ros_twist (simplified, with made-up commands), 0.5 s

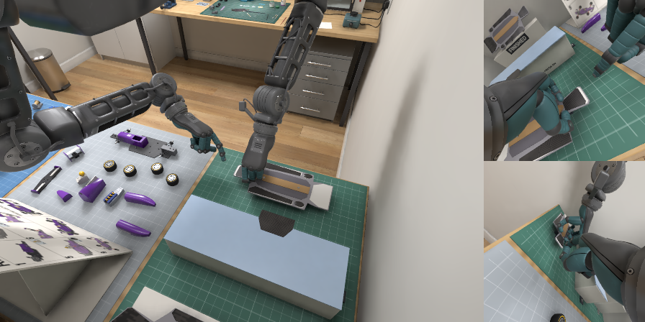R 148 -24 909, 18 -42 -89, 98 5 18, 0, tips 33 78 95, 29 110 121, 6 40 64, -10 38 58. L 302 -6 877, 1 7 -100, 1 100 7, 13, tips 18 -27 106, 17 -66 107, 6 -44 74, -10 -40 66. Base. Camera 468 -461 1470, -27 62 -74, 92 38 -2

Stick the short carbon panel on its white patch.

right_twist: {linear: {x: 0.000, y: 0.000, z: 0.000}, angular: {x: 0.00, y: 0.00, z: 0.00}}
right_gripper: {position: 0.000}
right_thumb: {thumb_x: 0.000, thumb_y: 0.000, thumb_z: 0.000}
right_index: {index_x: 0.000, index_y: 0.000, index_z: 0.000}
right_middle: {middle_x: 0.000, middle_y: 0.000, middle_z: 0.000}
right_ring: {ring_x: 0.000, ring_y: 0.000, ring_z: 0.000}
left_twist: {linear: {x: -0.005, y: 0.001, z: 0.020}, angular: {x: 0.00, y: 0.01, z: 0.44}}
left_gripper: {position: 0.011}
left_thumb: {thumb_x: 0.000, thumb_y: 0.004, thumb_z: 0.003}
left_index: {index_x: 0.000, index_y: -0.003, index_z: 0.002}
left_middle: {middle_x: 0.000, middle_y: -0.001, middle_z: 0.000}
left_ring: {ring_x: 0.000, ring_y: 0.000, ring_z: 0.002}
cmd_vel: {linear: {x: 0.000, y: 0.000}, angular: {z: 0.000}}
